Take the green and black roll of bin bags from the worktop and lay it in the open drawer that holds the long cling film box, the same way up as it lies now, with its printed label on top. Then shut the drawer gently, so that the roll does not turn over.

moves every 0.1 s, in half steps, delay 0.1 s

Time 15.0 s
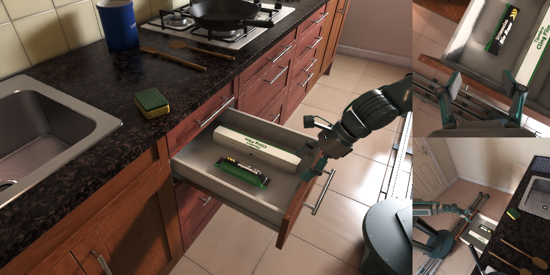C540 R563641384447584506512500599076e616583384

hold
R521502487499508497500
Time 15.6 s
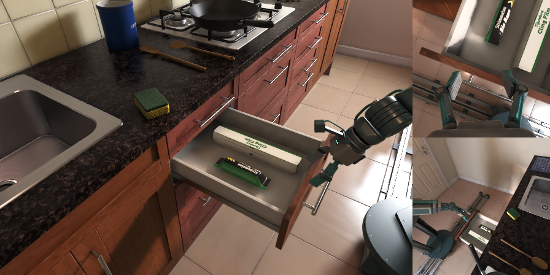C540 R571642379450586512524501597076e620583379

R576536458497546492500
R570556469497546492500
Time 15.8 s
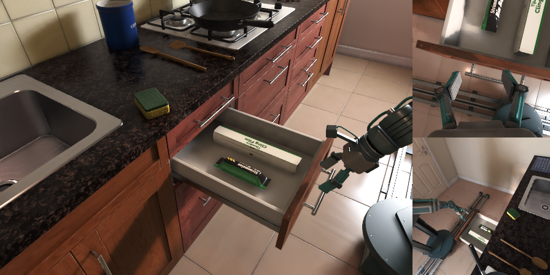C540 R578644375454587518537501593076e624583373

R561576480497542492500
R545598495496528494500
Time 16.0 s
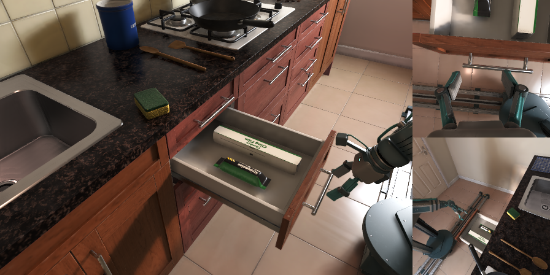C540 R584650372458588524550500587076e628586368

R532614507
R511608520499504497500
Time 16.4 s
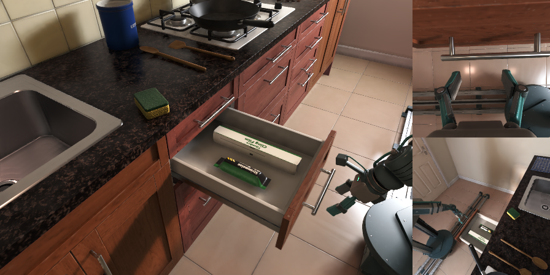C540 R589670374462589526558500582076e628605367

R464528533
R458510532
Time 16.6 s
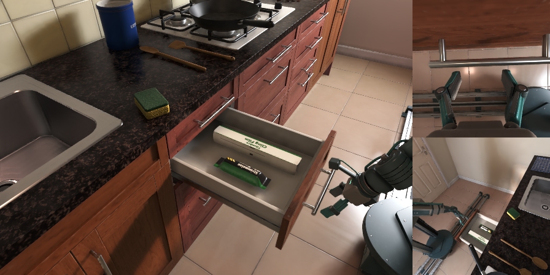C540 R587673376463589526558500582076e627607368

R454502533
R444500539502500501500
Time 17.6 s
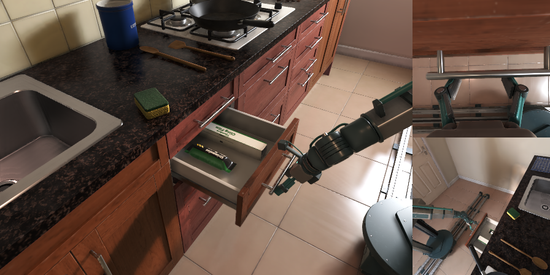C540 R555674398461588527557500582076e600610385

R416500560
R416500560502500501500
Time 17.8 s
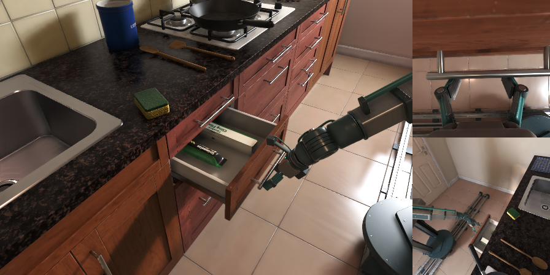C540 R546674405461588527557500582076e590612391

R417500558501500503500
R417500558503500503500
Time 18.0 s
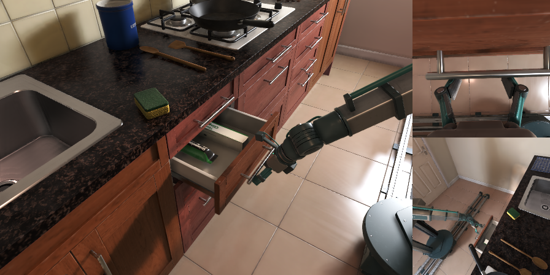C540 R538674411460587528557500582076e583612396

R416498560
R414498559
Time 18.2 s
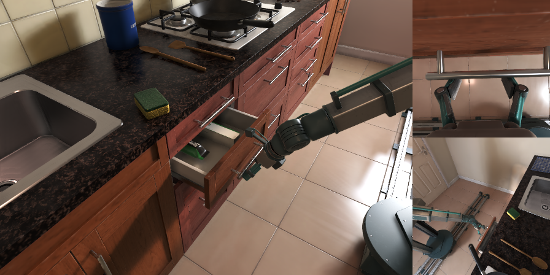C540 R533674414460587528557500582076e579613398

R417498558
R423498554501500503500
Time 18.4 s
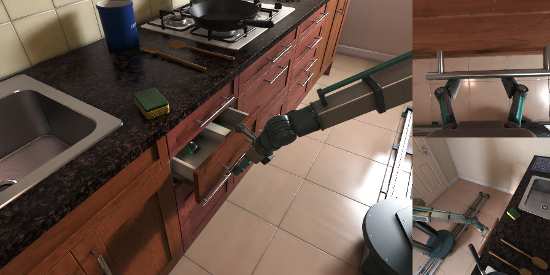C540 R525674420459587528557500582076e572613402

R429498550
R438500543
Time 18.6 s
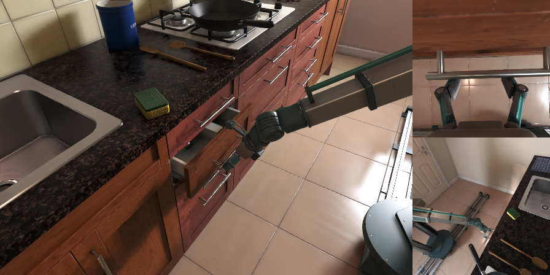C540 R518674425459587529557500582076e565614407

R445500538502500501500
R456500532
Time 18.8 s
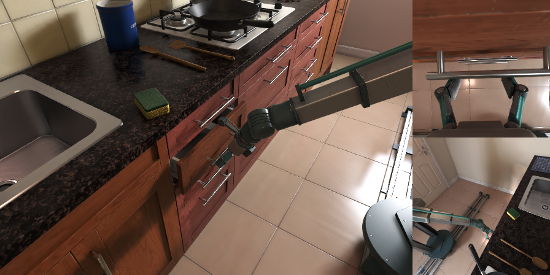C540 R511674429459586529557500582076e557614411

R463498526
R473498519501500503500
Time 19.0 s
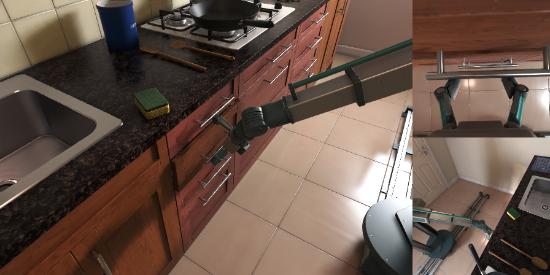C540 R508674432458586529557500582076e554615413

R481500514
R491502507
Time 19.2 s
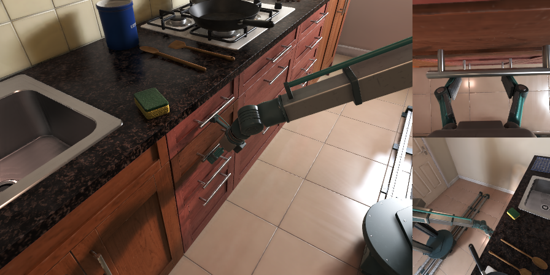C540 R506674433458586529557500582076e553614414

hold
R497500501
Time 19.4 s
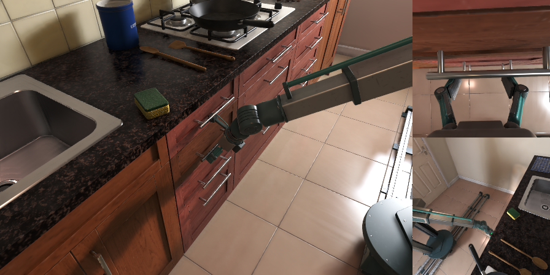C540 R505674434458586530557500582076e552615415

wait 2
R516492487500500500520
R540482471
R568472453
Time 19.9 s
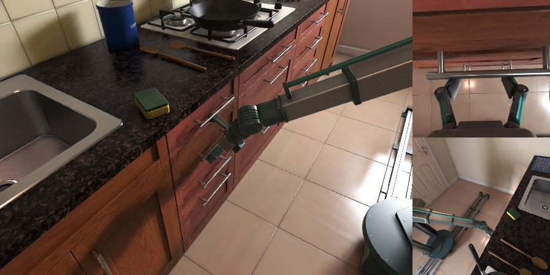C540 R506674433457585530557500582076e552615414

R581468443
R577470446
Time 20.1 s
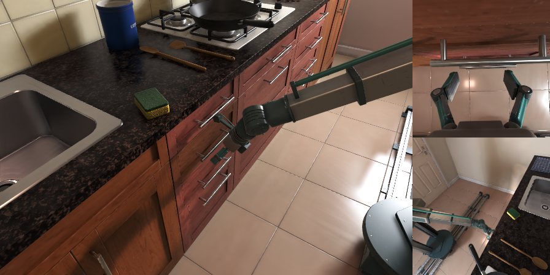C540 R511672429457586530557500582088e558612411

R563474455
R539484475
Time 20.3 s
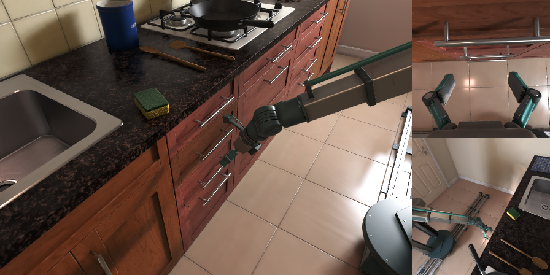C540 R519669424457585530557500582096e565609406

hold
R503500497
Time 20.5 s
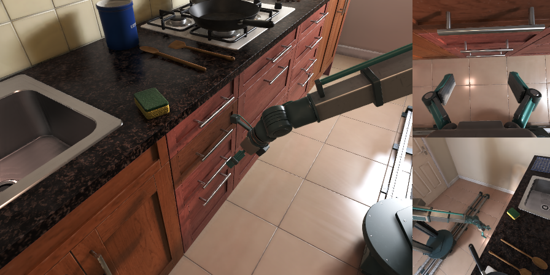C540 R523667421457585530557500582096e570607404

hold
hold
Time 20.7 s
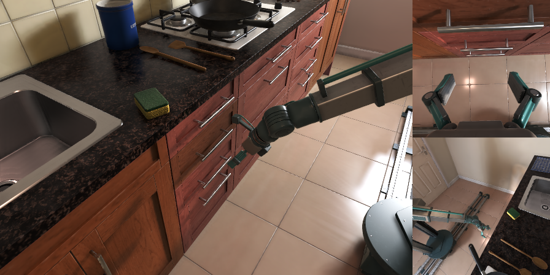C540 R523667421457586530557500582096e570607404

hold
hold
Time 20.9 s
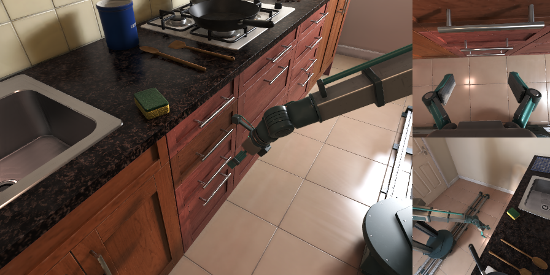C540 R523667421458586530557500582096e570607404

hold
hold
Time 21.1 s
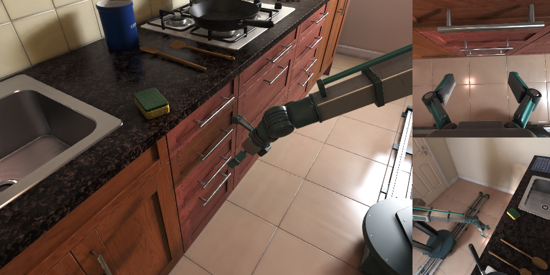C540 R523667421458586530557500582096e570607404

hold
hold
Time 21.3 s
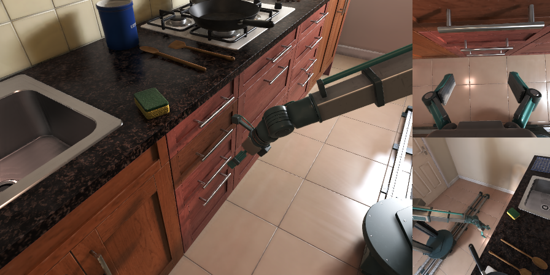C540 R523667421458586530557500582096e570607404

done
